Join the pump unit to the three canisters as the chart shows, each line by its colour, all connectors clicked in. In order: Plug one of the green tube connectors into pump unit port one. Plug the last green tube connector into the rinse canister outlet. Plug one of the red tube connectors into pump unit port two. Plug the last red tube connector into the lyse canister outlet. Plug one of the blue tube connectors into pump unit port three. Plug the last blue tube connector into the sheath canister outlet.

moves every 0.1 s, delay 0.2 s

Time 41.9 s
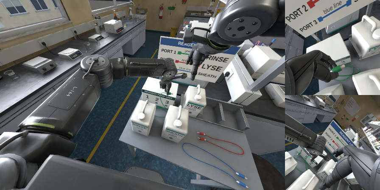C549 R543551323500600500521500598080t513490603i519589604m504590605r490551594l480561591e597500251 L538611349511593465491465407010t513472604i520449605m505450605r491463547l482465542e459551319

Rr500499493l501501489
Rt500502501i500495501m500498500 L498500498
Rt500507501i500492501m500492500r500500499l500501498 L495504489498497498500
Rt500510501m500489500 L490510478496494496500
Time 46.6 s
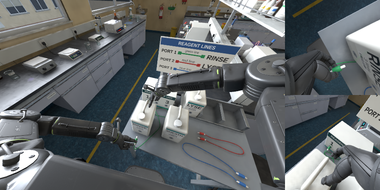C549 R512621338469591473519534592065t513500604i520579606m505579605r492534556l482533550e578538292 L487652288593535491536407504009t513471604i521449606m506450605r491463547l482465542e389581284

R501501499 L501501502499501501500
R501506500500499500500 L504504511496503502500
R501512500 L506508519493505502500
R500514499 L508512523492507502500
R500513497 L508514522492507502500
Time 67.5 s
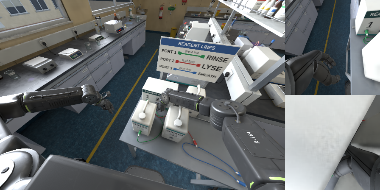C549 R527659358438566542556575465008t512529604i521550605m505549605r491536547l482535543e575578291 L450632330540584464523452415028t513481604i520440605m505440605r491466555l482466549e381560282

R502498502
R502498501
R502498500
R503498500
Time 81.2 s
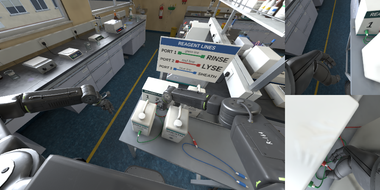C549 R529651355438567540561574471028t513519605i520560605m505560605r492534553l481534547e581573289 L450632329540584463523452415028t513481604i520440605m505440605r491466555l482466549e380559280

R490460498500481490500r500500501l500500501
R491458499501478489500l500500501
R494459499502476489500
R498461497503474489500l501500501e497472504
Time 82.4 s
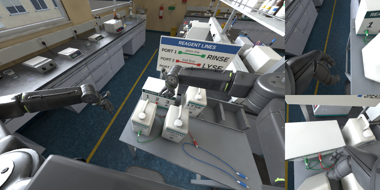C549 R532616350446584499577550539028t513519605i520560605m505560605r492534555l482532550e589548287 L450631329540584463523452415028t513481604i520440605m505440605r491466555l482466549e381559280

R546487476507456499500
R545491475506458499500
R543496475506460499500
R538500476505464499500e528506466
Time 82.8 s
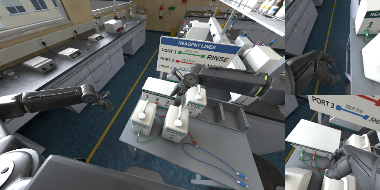C549 R546610343454587481550543575028t513519605i520560605m505560605r492534555l482532550e604545276 L450631329540584463523452415028t513481604i520440605m505440605r491466555l482466549e380559280

R535503477505467499500e522507471
R531505477505470500500e518506474
R528507478504472500500
R526508478504473500500
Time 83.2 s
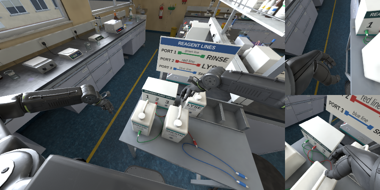C549 R559610335465589470514537592028t513519605i520560605m505560605r492534555l482532550e614548264 L450632329540584464523452415028t513481604i520440605m505440605r491466555l482466549e380559280

R526511477505472499500
R527515475506471499500
R527518473506469500500
R525521473506468501500
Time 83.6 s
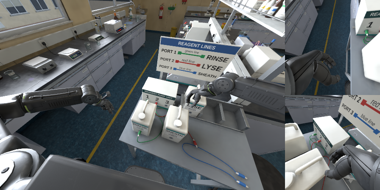C549 R569612327476591465485532594028t513519605i520560605m505560605r492534555l482532550e619550256 L450632329540584463523452415028t513481604i520440605m505440605r491466555l482466549e380559281

R523523474506469501500
R519524476506470501500
R517524477506472501500
R514526478506472502500
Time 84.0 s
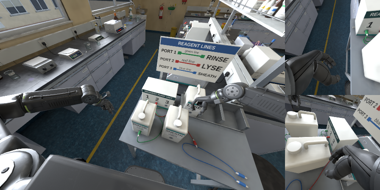C549 R577619319488593465453525585028t513519605i520560605m505560605r492534555l482532550e622555248 L450632329540584464523452415028t513481604i520440605m505440605r491466555l482466549e380559281

R512528478506472503500
R511531478507471503500e500511497
R509535478507469504500
R507540478507466505500
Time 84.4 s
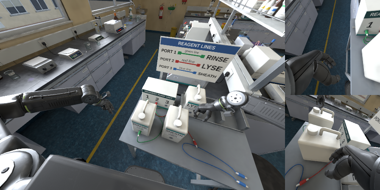C549 R583628312496595470428519567028t513519605i520560605m505560605r492534555l482532550e623559244 L450632329540584464523452415028t513481604i520440605m505440605r491466555l482466549e380560281

R505545478507463506500
R502548479507462507500
R499550480506461508500
R497547483505464508500
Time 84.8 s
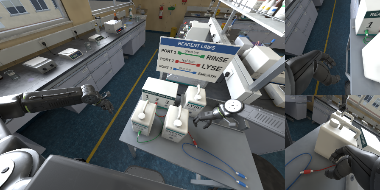C549 R586641306501597477408510537028t513519605i520560605m505560605r492534555l482532550e623564244 L450632329540584464523452415028t513481604i520440605m505440605r491466555l482466549e380560281

R495541487503469507500
R495529491502478505500e487517518
R496517494
R498506497501495501500
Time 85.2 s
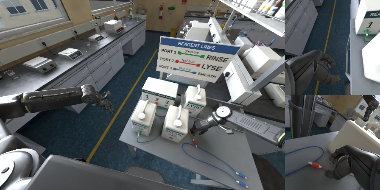C549 R585656300501599483400500497028t513519605i520560605m505560605r492534555l482532550e618574250 L450632329540584464523452415028t513481604i520440605m505440605r491466555l482466549e380560281

hold
hold
hold
R501503494500498500500
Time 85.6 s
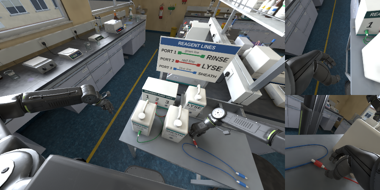C549 R584660299500599484401498487028t513519605i520560605m505560605r492534555l482532550e617576253 L450632329540584464523452415028t513481604i520440605m505440605r491466555l482466549e380559281

R501507490500497500500
R501512485500495500500
R501515484500495499500
R501516487500495499500
R501516491
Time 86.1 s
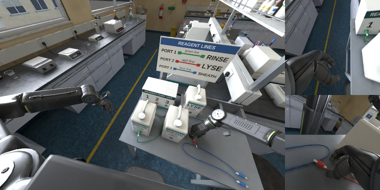C549 R584662297500599484401498484028t513519605i520560605m505560605r492534555l482532550e617576252 L450632329540584463523452415028t513481604i520440605m505440605r491466555l482466549e380559281

R500513495
R500510497
hold
hold
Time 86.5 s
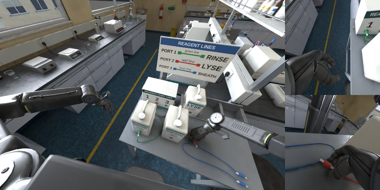C549 R585668293502599484402498480028t513519605i520560605m505560605r492534555l482532550e616579252 L450632329540584464523452415028t513481604i520440605m505440605r491466555l482466549e380559281

hold
hold
hold
R499501499
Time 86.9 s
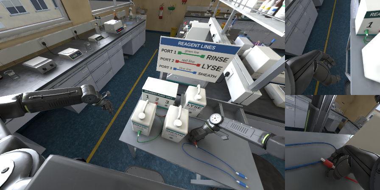C549 R585669293502599484402498479028t513519605i520560605m505560605r492534555l482532550e616580252 L450632329540584464523452415028t513481604i520440605m505440605r491466555l482466549e380559281

hold
hold
Rm500501501
hold
hold
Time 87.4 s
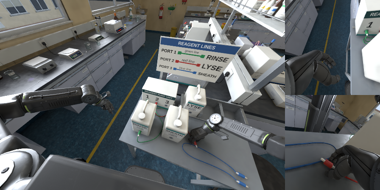C549 R585669293502599484402498480028t513519605i520560605m505559605r492534555l482532550e616580252 L450632329540584464523452415028t513481604i520440605m505440605r491466555l482466549e380559281

Rt499502499i500499500m500500501
R500501500t500506499i500495500m500496500
Rt500506500
Rt500504500i500495500m500495500
Rt500503500i500495500m500496500
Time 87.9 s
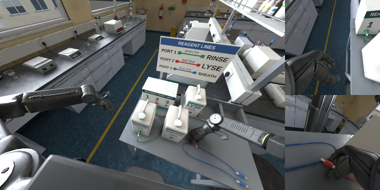C549 R584669293502599484402498479025t512520604i520559605m505558605r492534555l482532550e616580252 L450632329540584464523452415028t513481604i520440605m505440605r491466555l482466549e380560281

Rt500503500i500495500m500496501
Rt500503500i500495500m500496501
Rt500503500i500495500m500496501
Rt500499500i499500500m500495500
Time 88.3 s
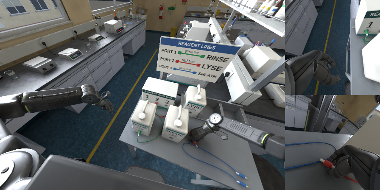C549 R584669294502599484402498479015t513525604i520553605m505553605r492534555l482532550e615580252 L450632329540584464523452415028t513481604i520440605m505440605r491466555l482466549e380559281

Rm500495500
Rm500495500
Rt501509498i500495499m500499499l500500499
Rt501518495i499490498m499497498r500500498l501500498
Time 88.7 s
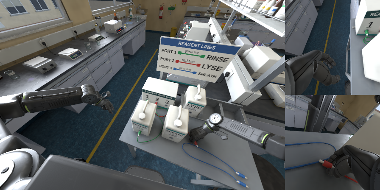C549 R584669294502599484402498479013t513524605i520551606m506549605r492534555l482532550e616580252 L450632329540584464523452415028t513481604i520440605m505440605r491466555l482466549e380560281

Rt502525491i498487496m499493496
Rm499492496r500500497l501500498
Ri498487495m499491496l501500498
Rr500500498
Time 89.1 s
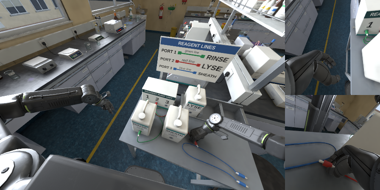C549 R584669294502599484402498479009t512528604i520550606m505548604r492534554l482532549e615580252 L450632329540584464523452415028t513481604i520440605m505440605r491466555l482466549e380559281

Rm500490496r500500498l500500498
hold
Rt503522491r500500498l500500498
hold
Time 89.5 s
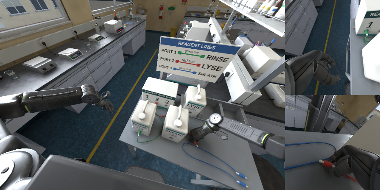C549 R584669294502599484402498479008t512528604i520550606m505548604r492534552l483532547e615580252 L450632329540584464523452415028t513481604i520440605m505440605r491466555l482466549e380559281

Ri497486495r500500498l500501498
hold
hold
Rr500501499l500501499
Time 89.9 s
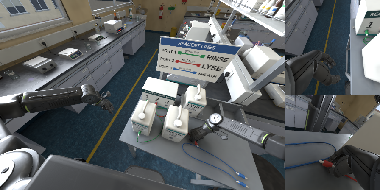C549 R584669294502599484402498480008t512528604i520550606m506547604r492533550l482533544e615580252 L450632329540584464523452415028t513481604i520440605m505440605r491466555l482466549e380559281

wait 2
R500493500499502499500
R500484501497506498500t503523491r499501499l500501499
R500476503495512497500t503520493i499488495m499491496
R499473505493518495500t502516495i499489496m499493497
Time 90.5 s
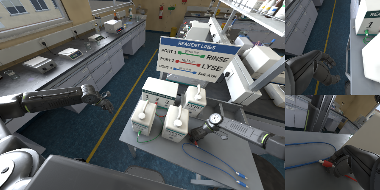C549 R584669294502599484402499480008t512528604i519550606m506548605r492534548l482534543e616580252 L450632329540584464523452415028t513481604i520440605m505440605r491466555l482466549e380559281

R499473507491524494500t502517494m499492497r500501499e507483497
R499474509489529493500t503521493i497488496m499491496e506483498
R500476510488532494500t503523491i497487495m499490495e505485499
R500478510487533494500t503524491i497486495m499489495
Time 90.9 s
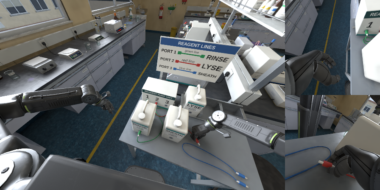C549 R584661295503597477400503497008t512527605i521549606m506548605r491535547l482535542e618575250 L450632329540584464523452415028t513481604i520440605m505440605r491466555l482466549e380559281

R500481510487533495500
R500483510487533495500
R500485509488533496500
R500486509488532497500
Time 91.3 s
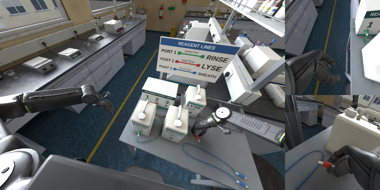C549 R584654298499593462406512532008t511528605i521549606m507548605r491536547l482535542e620571249 L450632329540584463523452415028t513481604i520440605m505440605r491466555l482466549e380560281

R501488509488532498500
R501490508488532498500e503491497
R501491508489533498500t505524490m497489494
R501492508488533499500
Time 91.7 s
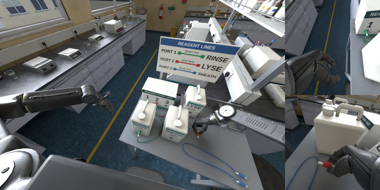C549 R584649301487587452424522561007t511528605i521548606m507548606r491536547l482535542e621568248 L450632329540584463523452415028t513481604i520440605m505440605r491466555l482466549e380560281

R502493508488534499500
R502494508488534500500
R502496507488534499500
R501497507487535500500e502491498
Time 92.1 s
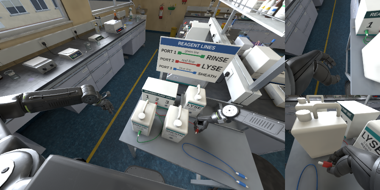C549 R584646304469580449452533581006t511529604i521549606m504547605r491536547l482535542e622565246 L450632329540584464523452415028t513481604i520440605m505440605r491466555l482466549e380560281

R502499507487535499500
R502500507487535500500
R502502507486534500500
R502503507486534500500
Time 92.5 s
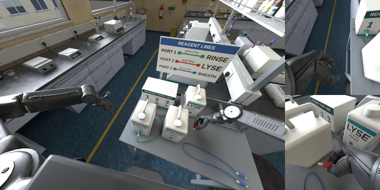C549 R584645307450573454486546588006t511529604i521549606m503546605r491536547l482535542e623563245 L450632329540584464523452415028t513481604i520440605m505440605r491466555l482466549e380559281

R501504506486533500500
R501504506487533501500
R501505506487532501500
R501506505487532502500
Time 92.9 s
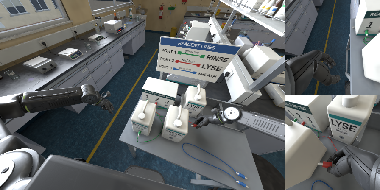C549 R584646310434566465518559578006t511529604i521549606m503546605r491536547l482535542e623561245 L450632329540584464523452415028t513481604i520440605m505440605r491466555l482466549e380559281

R501506506487531502500
R500507506487531502500t504520492m501491496
R500507506487531503500t504523491i496485494m501490495
R500507505487532503500
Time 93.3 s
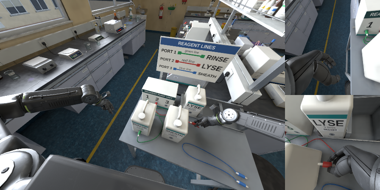C549 R584647313423561482542570558005t511530604i521549606m503546605r491536547l482535542e622561247 L450632329540584464523452415028t513481604i520440605m505440605r491466555l482466549e380559281

R500506505487532504500
R500506506487533505500e498505503
R500506506488533506500
R500505506489533506500
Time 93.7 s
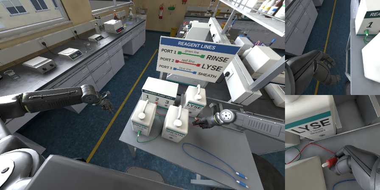C549 R584650316417556502554579529000t512538602i519542604m505542603r491536547l482535542e622560249 L450632329540584464523452415028t513481604i520440605m505440605r491466555l482466549e380559281

R499504506490532507500
R499503506490531507500
R499502506491530507500
R499501506492529507500
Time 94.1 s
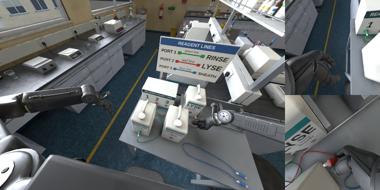C549 R584651319419552526553584498000t512538602i519542604m505542603r491536547l482535542e621562250 L450632329540584464523452415028t513481604i520440605m505440605r491466555l482466549e380559281

R498500505493526507500
R498500503494521506500
R499499502496513504500
hold
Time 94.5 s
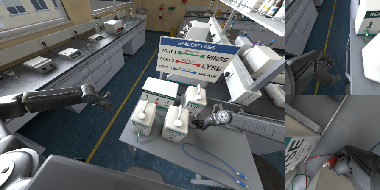C549 R584652322426549547541587473000t512538602i519542604m505542603r491536547l482535542e621562251 L450632329540584464523452415028t513481604i520440605m505440605r491466555l482466549e380559281

hold
hold
hold
R505497496502495497500t503513494m499493497
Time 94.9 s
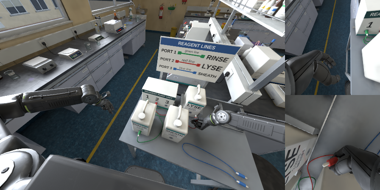C549 R584652323430549553535587466000t512538602i519542604m505542603r491536547l482535542e621562251 L450632329540584464523452415028t513481604i520440605m505440605r491466555l482466549e380559281

R511493494503489494500i499493497m499494497
R518490491504482490500t503512495
R522488489505477486500
R522489488506475482500t503511495
R520491488506474479500e505495487
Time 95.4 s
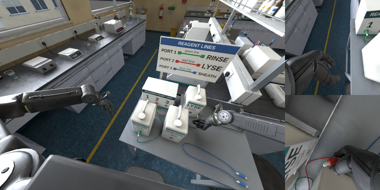C549 R587651321428551547542586471000t512538602i519542604m504542604r491536547l482535542e622561249 L450632329540584463523452415028t513481604i520440605m505440605r491466555l482466549e380559281

R517494490507474478500e504497489
R514496492507474477500i498494497m500494497e503499491
R512499493508475476500i498494498
R509501494508475476500
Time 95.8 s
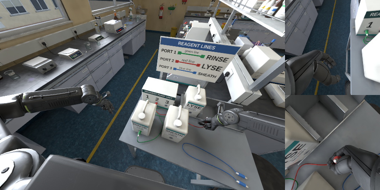C549 R594648317429564530565575493000t512538602i520542604m504542604r491536547l482535542e623559245 L450632329540584464523452415028t513481604i520440605m505440605r491466555l482466549e380560281

R507504496508476475500e500503499
R504507497507477475500e499507501
R501511498507478474500i498493497
R498515498507480473500
